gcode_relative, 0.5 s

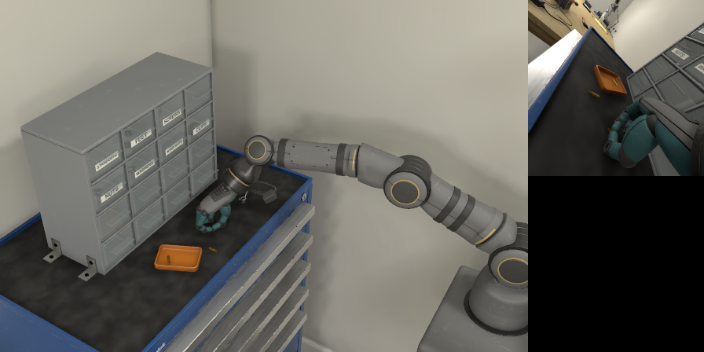R 663 219 -2, 12 7 -99, 50 86 12, 0, tips 15 30 90, 16 43 91, 5 37 57. Camera 0 1092 922, 42 -70 -58, -85 -52 1

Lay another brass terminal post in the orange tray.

G91 G1 X1.1 Y14.5 Z28.9 A0.0 B-0.5 C-5.3 S0.1
M100 (middle) 0.0 0.1 -3.1
